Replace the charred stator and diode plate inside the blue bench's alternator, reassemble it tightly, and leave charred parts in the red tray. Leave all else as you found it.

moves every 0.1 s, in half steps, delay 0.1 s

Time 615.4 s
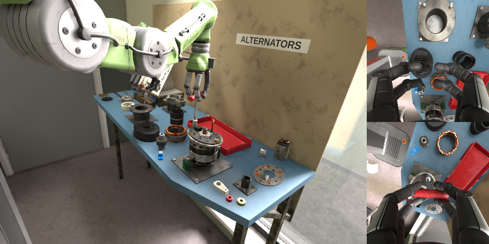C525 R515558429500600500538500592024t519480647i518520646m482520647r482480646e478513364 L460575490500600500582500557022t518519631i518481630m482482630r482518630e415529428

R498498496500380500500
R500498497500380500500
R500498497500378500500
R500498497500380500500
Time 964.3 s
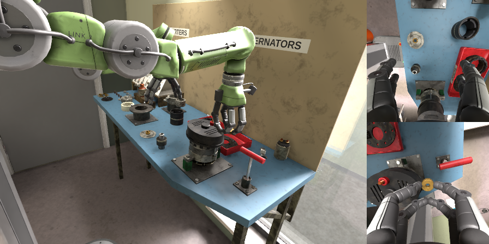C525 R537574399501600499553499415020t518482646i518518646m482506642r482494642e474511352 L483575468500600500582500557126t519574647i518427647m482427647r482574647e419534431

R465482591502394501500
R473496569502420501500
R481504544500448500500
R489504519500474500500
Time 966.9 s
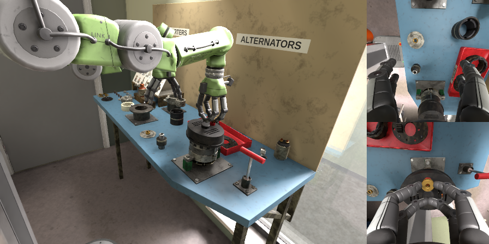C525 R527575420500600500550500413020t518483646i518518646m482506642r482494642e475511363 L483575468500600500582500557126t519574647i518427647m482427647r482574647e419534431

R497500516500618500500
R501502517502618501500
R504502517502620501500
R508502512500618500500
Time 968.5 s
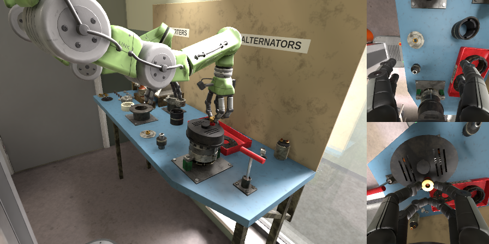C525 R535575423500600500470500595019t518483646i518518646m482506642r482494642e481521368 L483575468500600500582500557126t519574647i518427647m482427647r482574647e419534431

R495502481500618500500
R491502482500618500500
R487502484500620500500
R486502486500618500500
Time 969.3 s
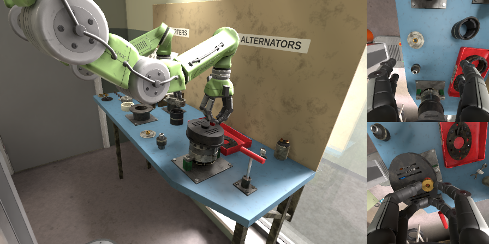C525 R532575418500600500597500524019t518482646i518518646m482506642r482494642e478528364 L483575468500600500582500557126t519574647i518427647m482427647r482574647e419534431

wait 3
Rt500508497i500489496m500496498r500504498
Rt500501500i500499500m500499500r500501500
Rt500499500i500501500m500501500r500499500
Rt500498500i500501500m500502500r500498500
Rt500498500i500502500m500502500r500498500
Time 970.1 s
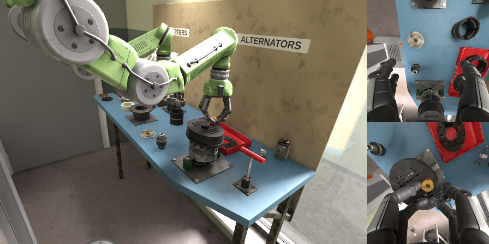C525 R531576417500600500600500504022t518481647i518519646m482507642r482493642e478529364 L483575468500600500582500557126t519574647i518427647m482427647r482574647e419534431

Rt500498500i500503500m500503500r500497500
Rt500496500i500505500m500509502r500491502
Rt500497500i500504500m500511503r500488503
Ri500501501m500511504r500489504
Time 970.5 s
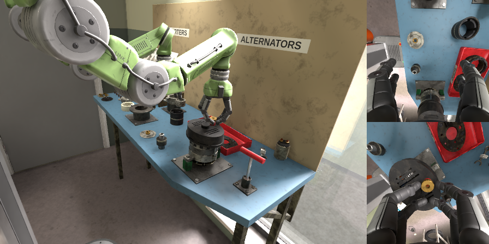C525 R531576418500600500600500504028t518478647i518522646m482510642r482490642e478529364 L483575468500600500582500557126t519574647i518427647m482427647r482574647e419534431

Rm500508503r500492503
R501498498500486500500i500499500
R506498500500456500500m500503501r500497501
R510498501500424500500m500502500
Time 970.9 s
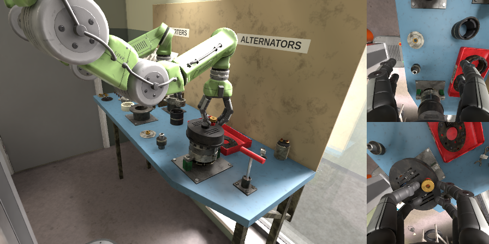C525 R531576417500600500600500508031t518476647i518523647m482521646r482478646e478529364 L483575468500600500582500557126t519574647i518427647m482427647r482574647e419534431

R513498503500400500500
R514498509500386500500
R511498512501382498500
R507498514501382498500
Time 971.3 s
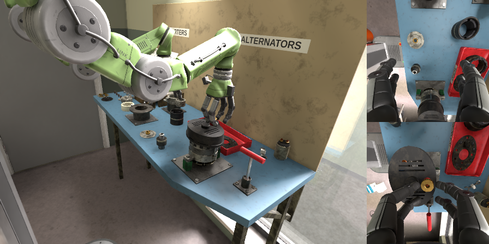C525 R534576419500600500574500567031t518476647i518523646m482523646r482477647e480526365 L483575468500600500582500557126t519574647i518427647m482427647r482574647e419534431

R504498514500380500500
R501498517498380499500
R497498516500380500500
R493498515500380500500
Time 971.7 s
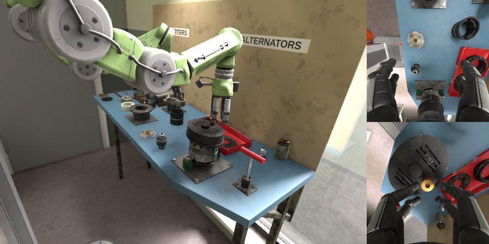C525 R536576422500600500498500600031t518476647i518523646m482523646r482477647e481523368 L483575468500600500582500557126t519574647i518427647m482427647r482574647e419534431

R488498514500380500500
R487498513501380498500
R484500510500380500500
R482498506500382500500
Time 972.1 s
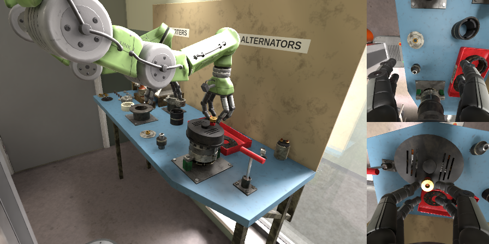C525 R534576425500600500423500563031t518476647i518523646m482523646r482477647e481521369 L483575468500600500582500557126t519574647i518427647m482427647r482574647e419534431

R480498502500382500500e491486498 Le503502503
R478498498500382500500e490488494
R481498495500380500500e488488493 Le502500501
R482500490500382500500
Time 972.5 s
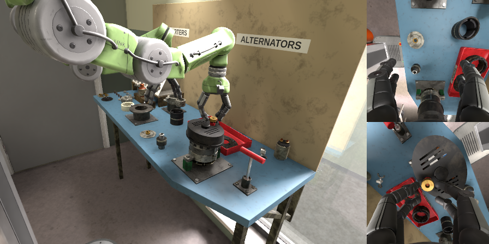C525 R530576426500600500401500483031t518476647i518523646m482523646r482477647e479518369 L483575468500600500582500557126t519574647i518427647m482427647r482574647e419535431

R485500487500380500500
R487498484500380500500
R490498481500380500500
R493498481500382500500
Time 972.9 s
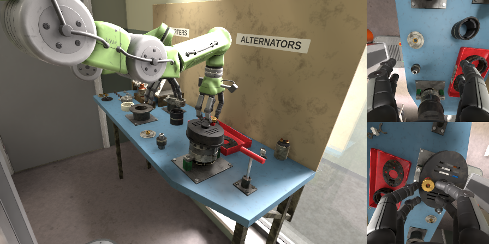C525 R527576424500600500448500415031t518476647i518523646m482523646r482477647e476517366 L483575468500600500582500557126t519574647i518427647m482427647r482574647e419535431

R497500482500382500500
R503498481500380500500
R505500481500380500500
R508498484500380500500
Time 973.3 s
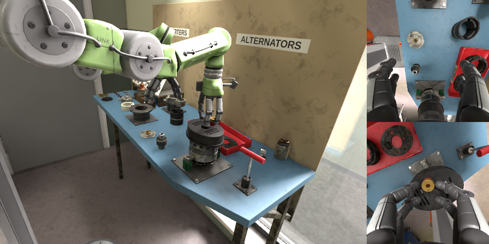C525 R527576421500600500530500405031t518476647i518523646m482523646r482477647e475515364 L483575468500600500582500557126t519574647i518427647m482427647r482574647e419535431

R510500485500380500500
R512498489500390500500e508476499 Le502502501
R512498492500406500500
R508498496500436500500
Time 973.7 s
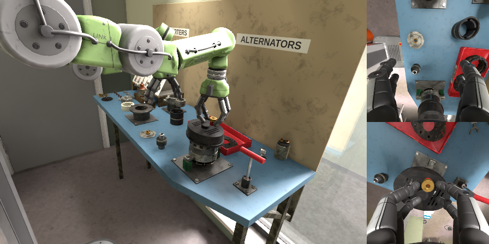C525 R529576418500600500591500458031t518476647i518523646m482523646r482477647e475512362 L483575468500600500582500557126t519574647i518427647m482427647r482574647e419535431

R503498497500470500500
hold
hold
hold
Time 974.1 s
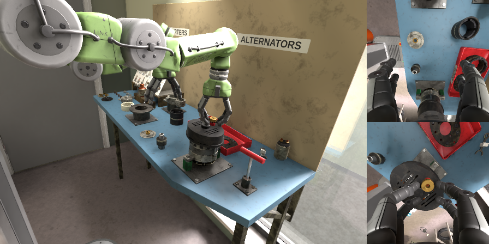C525 R530576417500600500599500486031t518476647i518523646m482523646r482477647e476510363 L483575468500600500582500557126t519574647i518427647m482427647r482574647e419535431

hold
hold
hold
R497498497
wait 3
Rt500506500i500495500m500495500r500506500
hold
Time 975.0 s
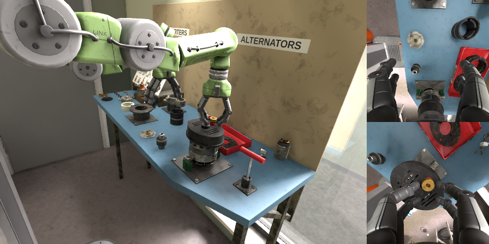C525 R530576417500600500599500486031t518476647i518523646m482523646r482477647e476510362 L483575468500600500582500557126t519574647i518427647m482427647r482574647e419535431

hold
Rt500504500i500501500m500495500r500504500
Rt500504499i500495499m500496499r500505499
Rt500509496i500487495m500489496r500512495
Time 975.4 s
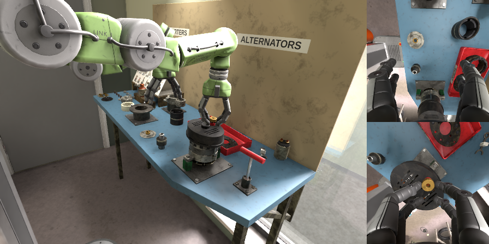C525 R530576417500600500599500486023t518482647i518521647m482518646r482483647e476510362 L483575468500600500582500557126t519574647i518427647m482427647r482574647e419535431

Rt500514494i500478492m500483493r500518492
Rt500515494i500477491m500483493r500517492
R497498500501516498500t500516494i500477491r500512495
R492498501501544498500
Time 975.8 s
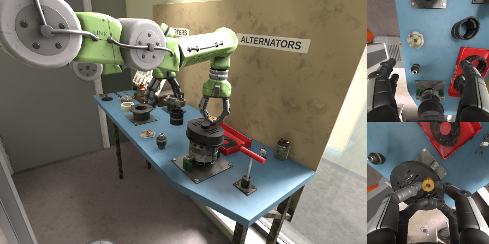C525 R530576417500600500599500485020t518483646i518519646m482507642r482495642e476510362 L483575468500600500582500557126t519574647i518427647m482427647r482574647e419535431

R487496503500574500500
R486498507500600500500r500509496
R487498510500614500500t501515494i500479492m500492496r500507496
R487498513501618498500t501514494i500481492m500493497r500506497
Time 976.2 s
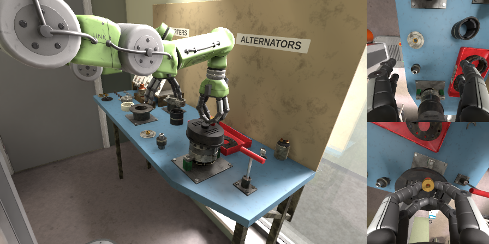C525 R528576419500600500575500434020t518483647i518518646m482507643r482495642e475512362 L483575468500600500582500557126t519574647i518427647m482427647r482574647e419535431

R491498514500618500500t501513495i500482493m500495498r500505498
R494498516500618500500
R500498516500618500500i500483494r500505498
R503498515501618498500t500512495m500495498
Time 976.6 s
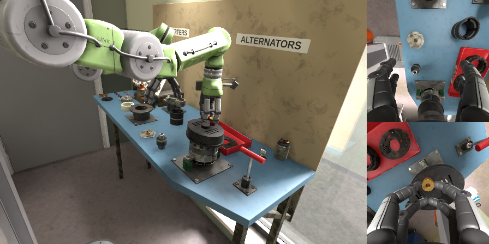C525 R526576422500600500500500400020t519483647i518519646m482507643r482495643e475515364 L483575468500600500582500557126t519574647i518427647m482427647r482574647e419535431

R506498515501620498500m500496498r500504498
R508498512500620500500
R511498509502620501500i500484494
R513498506500618500500
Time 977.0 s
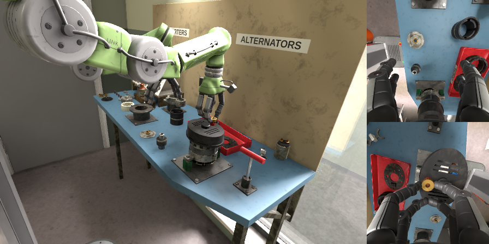C525 R528576425500600500424500435020t519483647i518518647m482507643r482495643e477518367 L483575468500600500582500557126t519574647i518427647m482427647r482574647e419535431

R516498503500618500500
R516498500501620498500i500483494m500495498
R515498494501620498500
R515498492500618500500t500513495r500505498
